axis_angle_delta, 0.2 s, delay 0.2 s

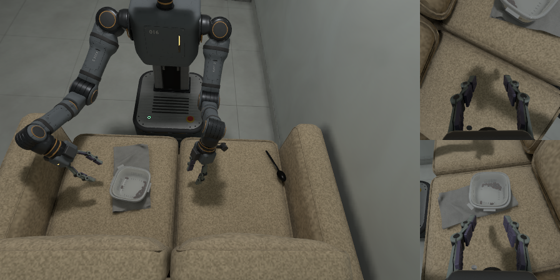R 616 -235 124, 11 62 -78, 98 -18 0, 58. L 613 135 103, 29 -23 -93, -86 -48 -15, 58. Camera 1029 100 1033, -52 9 -85, 2 100 9

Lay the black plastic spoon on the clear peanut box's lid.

right position: 0.0 0.0 0.0
left position: -4.1 12.5 -0.7; rotation: -0.10 -0.17 0.98 30.5; gripper: 3.6
